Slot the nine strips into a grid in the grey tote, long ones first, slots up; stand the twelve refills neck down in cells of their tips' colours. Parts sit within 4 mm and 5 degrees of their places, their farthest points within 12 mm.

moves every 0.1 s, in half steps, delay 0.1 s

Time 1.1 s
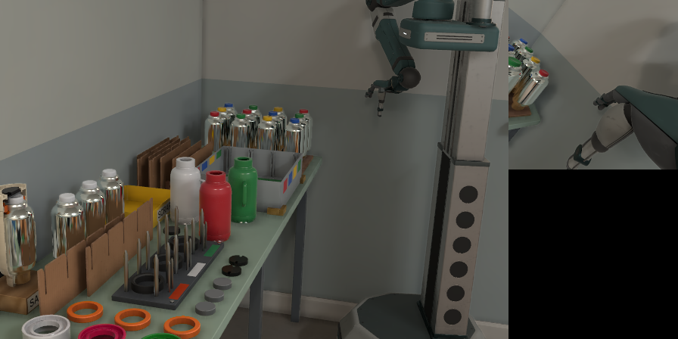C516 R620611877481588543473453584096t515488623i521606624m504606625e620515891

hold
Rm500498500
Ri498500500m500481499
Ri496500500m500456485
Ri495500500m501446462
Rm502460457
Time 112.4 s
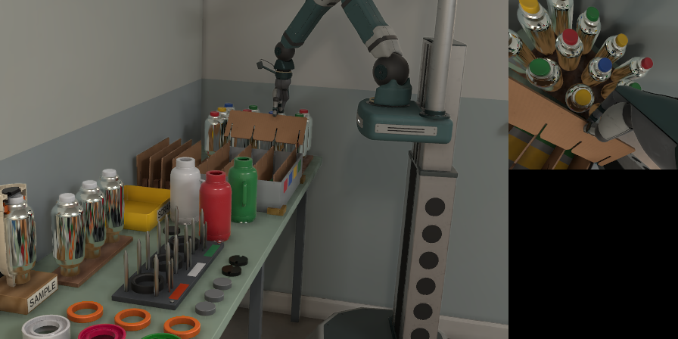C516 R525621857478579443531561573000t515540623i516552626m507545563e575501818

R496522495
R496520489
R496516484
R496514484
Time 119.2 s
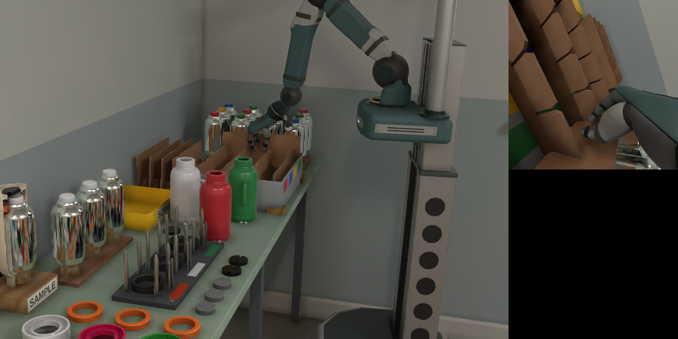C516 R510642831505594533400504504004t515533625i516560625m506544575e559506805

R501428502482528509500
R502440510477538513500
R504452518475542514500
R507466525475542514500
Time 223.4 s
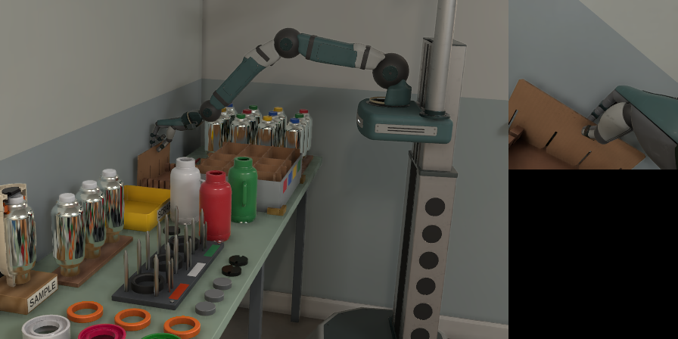C516 R420645816457590499415460533002t515535624i516560626m506543574e531549796

Rt500505500i500494500
hold
Rt500505500i501493500
Rt500505500i500498499
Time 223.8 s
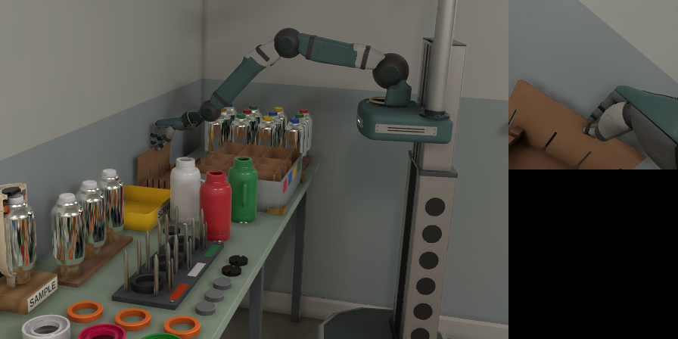C516 R420645816457590500415459533000t515539625i516556627m506543574e531549796

R500494500t501512495i503485494m500500498
R500482500t503524489i505474487m500500497
R500468500t504533482i507466480m500500497
R502452499i506468481m500500497
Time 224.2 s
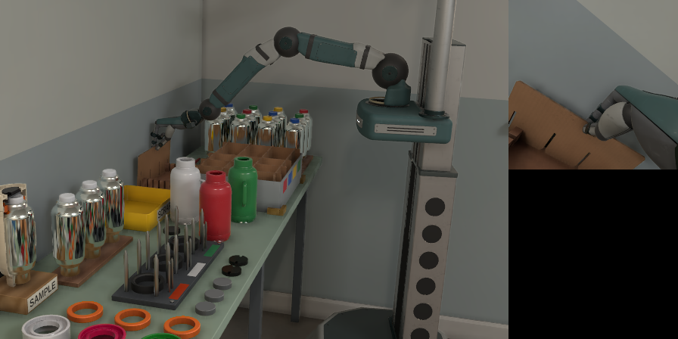C516 R419642816457590499415460533000t515541624i517553626m506544572e531547796

R504448500501500497500t504531484m500500497
R502448499499500492500t505529484m500500497
R506436498496500484500m500500497
R511418496494500479500
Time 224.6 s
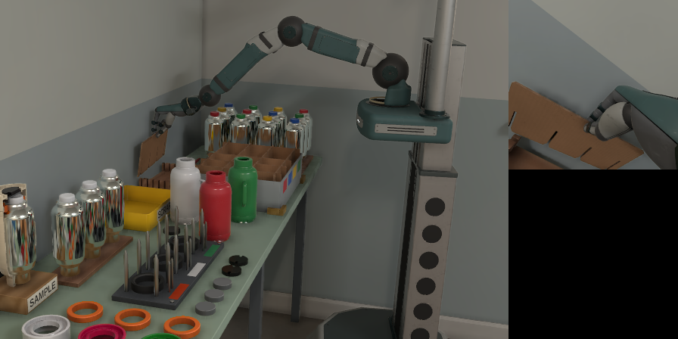C516 R421629816463593498412465533000t515541623i517553626m506544568e534536796

R518408496494500472500m500500497
R523406493496498467500
R538426488501490463500m500500497
R562460479509480460500
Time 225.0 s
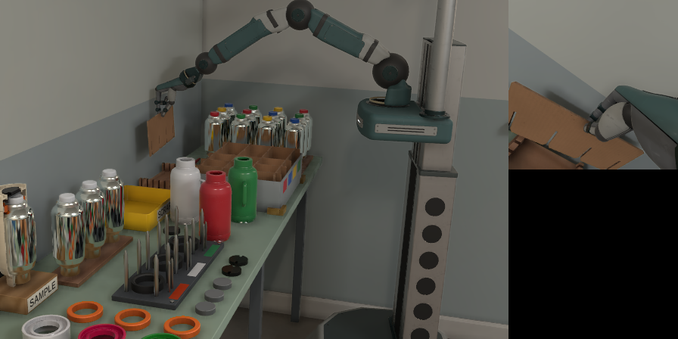C516 R427611814485599496406487531000t515541623i517553626m506544565e541523794

R578484475512472459500
R582494474512468459500m500501499
R582496474511466460500
R582498474509466460500
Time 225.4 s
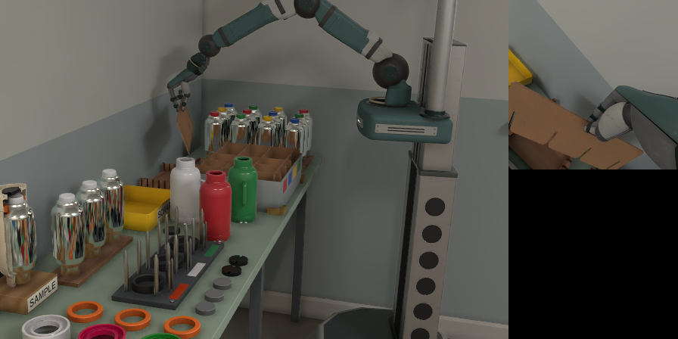C516 R446608809515599505401514509000t515541623i517553626m506544563e546515791

R582504474509462462500
R579512472509458467500
R576518474508456471500
R574520474507454474500
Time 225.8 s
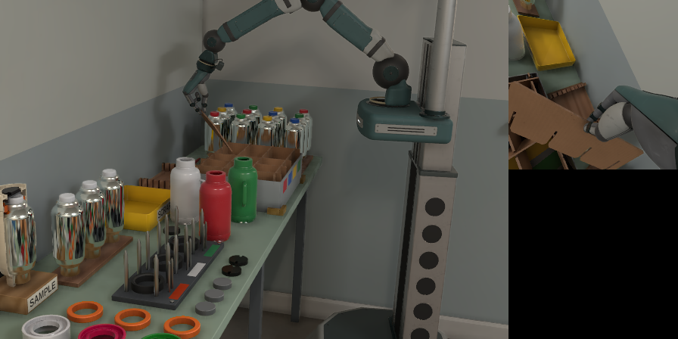C516 R464610804534592520409538482000t515541623i517553626m506545563e549510789

R574524476505454474500
R576524476504454475500
R574524474502452478500
R572522475502452482500t506530485
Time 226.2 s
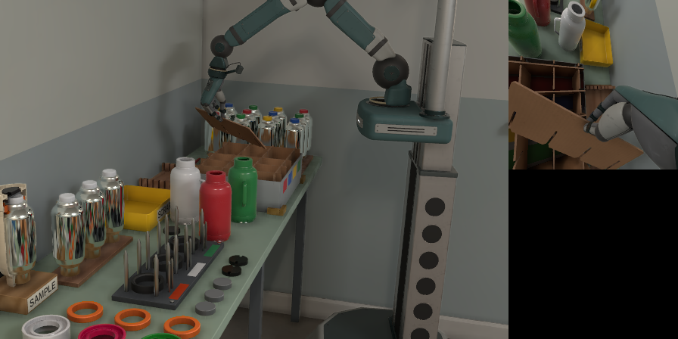C516 R481614799539584537429553454000t515541623i517553626m506545563e552506786

R571522478501452485500
R567520479501450487500
R559520482500454489500
R552516485499462492500
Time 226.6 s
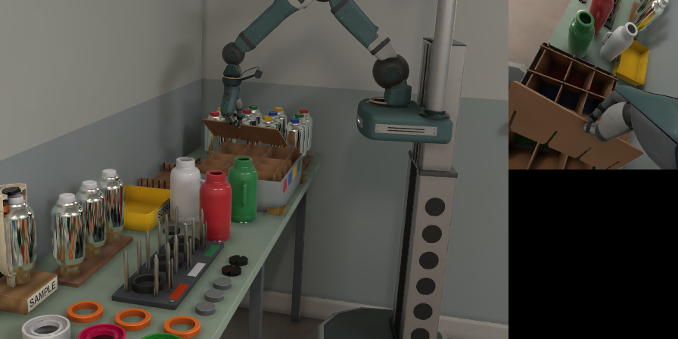C516 R495618795531580551456559433000t515541624i517553626m506545563e556502783

R541512489500470494500
R527508492500478496500
R515506494499488496500
R506502498
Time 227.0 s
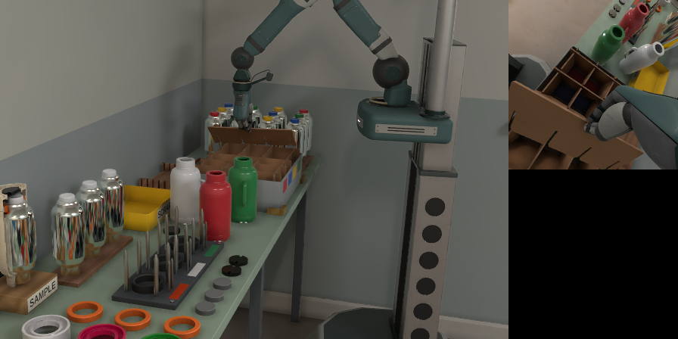C516 R502620794524580555470560426000t515541624i517553626m506545563e558501782

Rt507530484i506469482
hold
hold
R500500500500500500500
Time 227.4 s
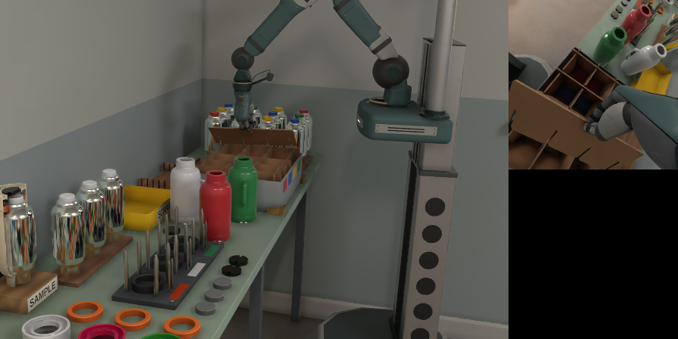C516 R502621794524580555470561426000t515541624i517553626m506545563e558501782

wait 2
R499506498500502504500
R499514496501506508500
R498520501
R500522506500502504500
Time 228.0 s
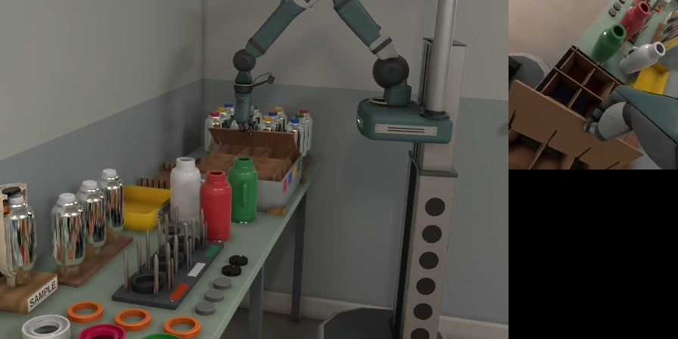C516 R501623793523580555466560427000t515541624i517553626m506545563e558501782

R502520512
R506516515
R504512516500500500500
R504512516
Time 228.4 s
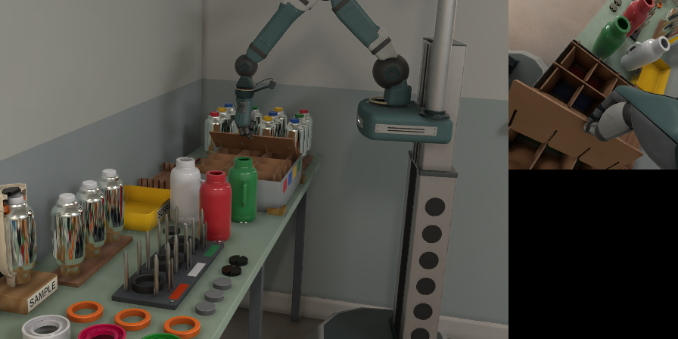C516 R502627796522580555465559427000t515541624i517553626m506545563e556502784

R505512519
R507512525
R508510531
R508510533
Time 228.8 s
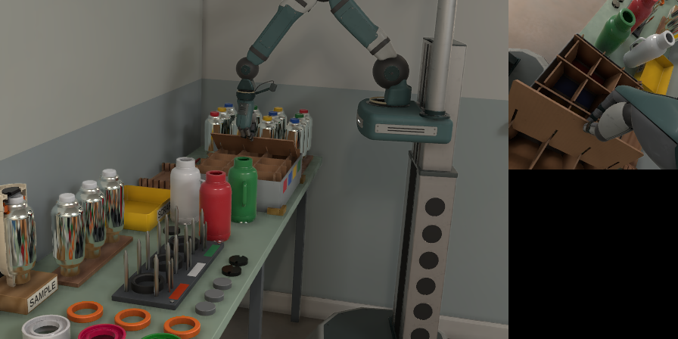C516 R504630802522580555465560427000t515541624i517553626m506545563e556503786

R508510531
R505514526
R503518514500500500500
R501520502
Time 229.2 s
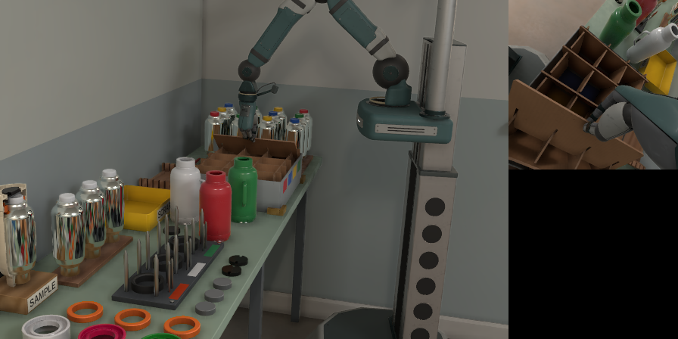C516 R505633807522580555465560428000t516541624i517553626m506545563e555505789

R499520496
R498518494
R499512496
hold
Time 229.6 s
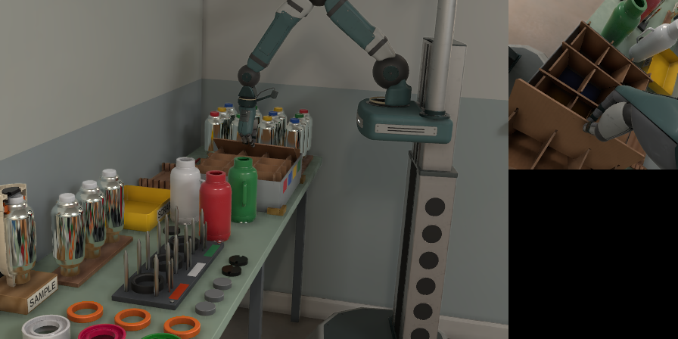C516 R505636806522580555465560428000t516541624i517553626m506545563e552507789

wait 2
R500500500t504516494i503483493
Rt501500500i500499500
Rt500498500i500502500
Rt500496500i500504500
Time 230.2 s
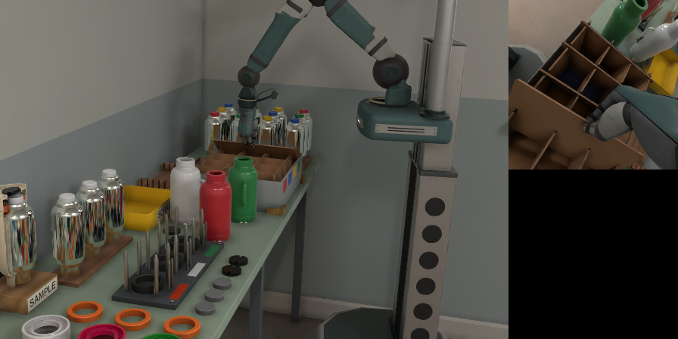C516 R505636806522580555465560428000t515538624i516555626m506545563e552507789

Rt500495500i499506499m500500502
Rt500494500i499506499m500499505
Rt500497500i499504500m500499504
Ri500501500m500499507
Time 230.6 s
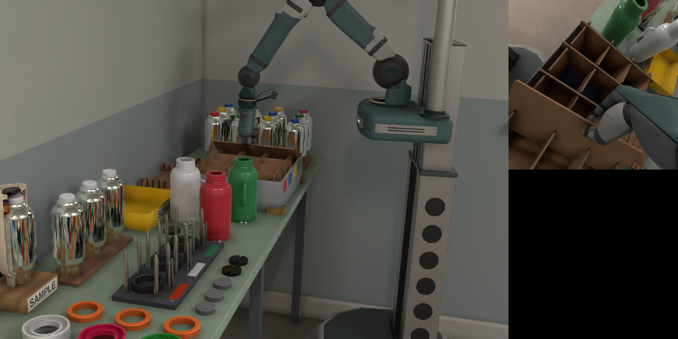C516 R505637806522580555465560428004t515533624i516560625m506544567e552507789

R499496496
R498488488m500500505
R497474486500504500500
R496462491500512500500
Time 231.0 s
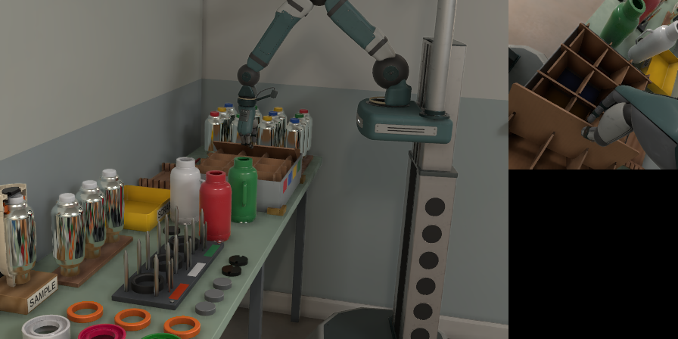C516 R504634804523580555465560428004t515533624i516560625m506543573e554505788

R499462503500524504500m500500501
R502476516500538511500
R505488526499546515500
R508496531501548519500
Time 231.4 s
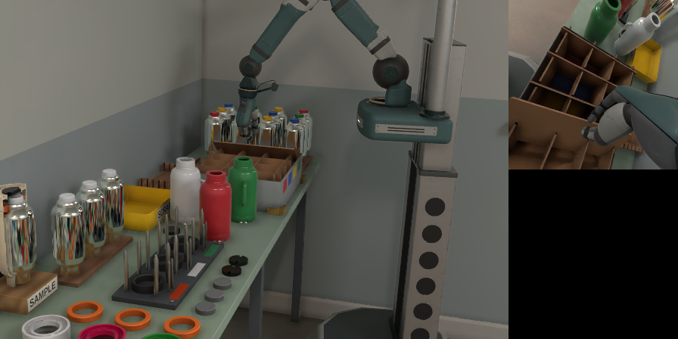C516 R505628806531582548443556440004t515533624i516560625m506543574e559501789

R508498533499550520500
R508498533497550520500
R507498536498548522500
R509500535498548522500
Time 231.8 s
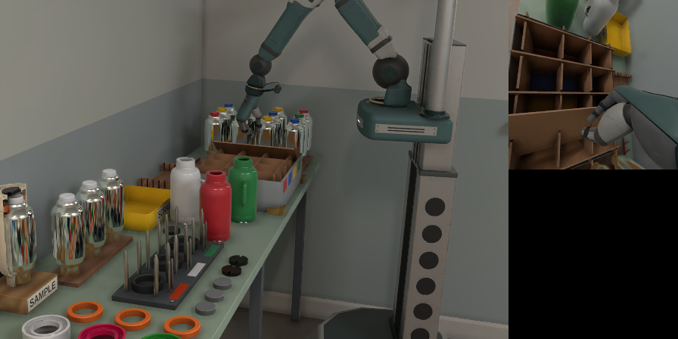C516 R506628813533588534417544466004t515533624i516560625m506543574e563498793

R510500533495548521500
R510502533493548522500
R509508531494548524500
R509514524493546526500
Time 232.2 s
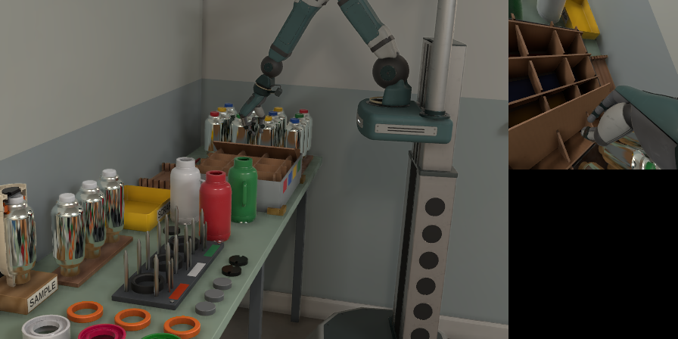C516 R508629819527594519404528499004t515533624i516560625m506543574e566497796

R510518520491546527500
R509522518491546527500
R509524518489544528500
R509524518489542528500
